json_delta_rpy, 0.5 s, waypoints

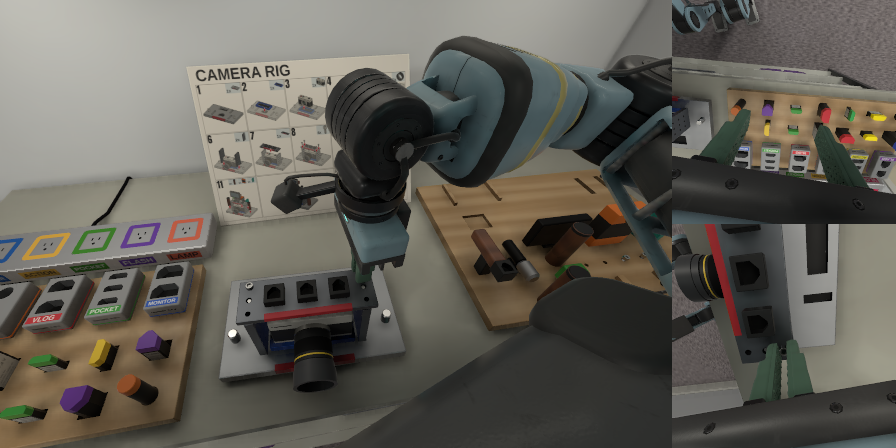R 383 -166 146, -1 0 -100, 98 -21 0, 8. L 368 272 269, 0 0 -100, 42 91 0, 70. Base. Head -27 47. Camera 200 -36 469, 61 -31 -73, -45 -89 0

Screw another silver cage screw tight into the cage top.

{"right": {"position": {"x": -0.5, "y": 0.3, "z": 0.0}, "rotation": {"roll": 0.0, "pitch": -0.3, "yaw": -68.2}, "grip": 0.00}, "left": {"position": {"x": -0.1, "y": -0.1, "z": 0.8}}}
